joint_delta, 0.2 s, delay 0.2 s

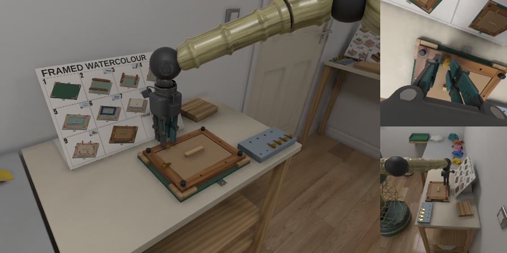R joints 106 25 58 88 106 66 -123, 822 -66 874, 0 0 -100, -2 -100 0, 23. Torso joints 626. Camera 289 323 1316, 63 -58 -52, -65 -76 5

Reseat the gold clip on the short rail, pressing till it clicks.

R519486509582490494535500
